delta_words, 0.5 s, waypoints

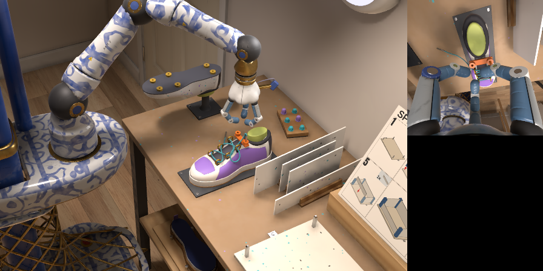R 135 1149 1427, 0 100 0, -24 0 -97, 20, tips 0 -18 133, 16 9 133, -16 9 133. Base. Camera 1313, 1 65 76, 100 -2 0

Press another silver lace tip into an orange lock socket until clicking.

R left 20 down 18 away 59 ccw 47 close 1t500501500i500500500m500500500
